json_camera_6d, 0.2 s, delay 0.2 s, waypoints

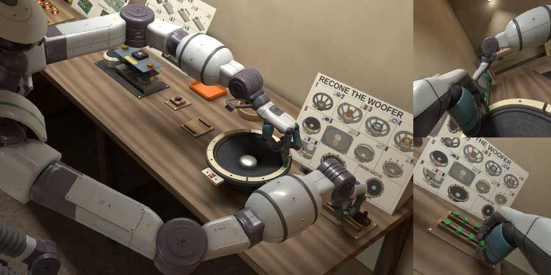R 406 219 1599, 2 77 64, 78 -41 47, 18, tips 22 38 153, 34 77 154, 9 77 154. L 238 58 1646, 18 92 35, -78 -8 62, 0, tips 29 -54 100, 26 -61 154, 8 -55 93. Base. Camera 1172, 3 -80 -60
{"right": {"position": [0.406, 0.219, 1.599], "rotation": [-0.629, -0.490, 0.604, 0.777, -0.413, 0.474], "gripper": 0.018, "thumb": [0.022, 0.038, 0.153], "index": [0.034, 0.077, 0.154], "middle": [0.009, 0.077, 0.154]}, "left": {"position": [0.238, 0.058, 1.646], "rotation": [-0.597, 0.385, -0.704, -0.781, -0.077, 0.620], "gripper": 0.000, "thumb": [0.029, -0.054, 0.100], "index": [0.026, -0.061, 0.154], "middle": [0.008, -0.055, 0.093]}, "base": [0.000, 0.000, 0.000]}

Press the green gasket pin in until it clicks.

{"right": {"position": [0.405, 0.219, 1.600], "rotation": [-0.629, -0.490, 0.604, 0.777, -0.413, 0.475], "gripper": 0.019, "thumb": [0.022, 0.038, 0.153], "index": [0.034, 0.076, 0.154], "middle": [0.009, 0.077, 0.154]}, "left": {"position": [0.237, 0.049, 1.639], "rotation": [-0.596, 0.384, -0.705, -0.783, -0.086, 0.615], "gripper": 0.000, "thumb": [0.030, -0.055, 0.100], "index": [0.027, -0.051, 0.151], "middle": [0.008, -0.054, 0.093]}, "base": [0.000, 0.000, 0.000]}
